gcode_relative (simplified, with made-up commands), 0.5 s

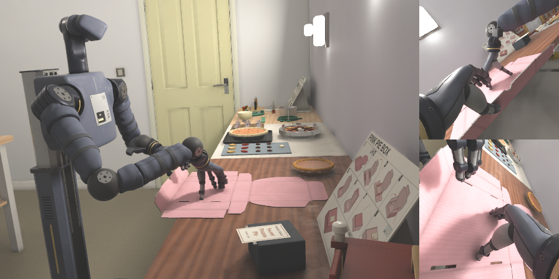R 513 -26 814, 3 3 -100, 31 95 3, 96, tips 14 -13 122, 21 106 124, 2 107 124, -13 107 122, -28 104 102. L 382 42 870, 54 -29 -79, -70 36 -61, 62, tips 16 -4 124, 21 -81 125, 4 -81 125, -12 -82 122, -28 -84 109. Base. Camera 797 -1355 1298, -20 96 -21, 98 19 -7

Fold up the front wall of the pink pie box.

T1 M100 (thumb) 1.6 -0.1 0.1
T1 M100 (middle) 1.1 -1.7 2.0
T2 G91 G1 X52.9 Y-0.6 Z-14.5 A6.9 B12.4 C0.8 S39.0
T2 M100 (thumb) 0.3 -8.6 -1.5
